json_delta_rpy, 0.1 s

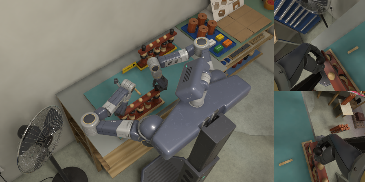R 411 -144 219, 26 22 -94, -71 -61 -34, 28, tips 15 23 124, 24 66 126, 6 68 125, -10 40 64, -21 39 58. L 414 140 219, -1 -35 -94, -2 -94 35, 28, tips 15 -23 124, 24 -66 125, 6 -67 125, -10 -40 64, -21 -39 57. Base. Camera -302 617 1650, 44 -36 -82, -63 -78 1

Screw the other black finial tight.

{"right": {"position": {"x": 0.0, "y": 1.0, "z": 0.2}, "rotation": {"roll": 0.0, "pitch": -0.2, "yaw": -12.1}, "grip": 0.14, "thumb": {"thumb_x": -0.4, "thumb_y": -1.2, "thumb_z": 0.4}, "ring": {"ring_x": 0.0, "ring_y": 0.0, "ring_z": -1.1}, "little": {"little_x": 0.3, "little_y": 0.0, "little_z": -1.1}}, "left": {"rotation": {"roll": 0.0, "pitch": 0.1, "yaw": -11.8}, "grip": 0.14, "thumb": {"thumb_x": 0.1, "thumb_y": 1.6, "thumb_z": 0.7}, "ring": {"ring_x": 0.0, "ring_y": 0.1, "ring_z": -1.8}, "little": {"little_x": 0.6, "little_y": -0.1, "little_z": -1.2}}}
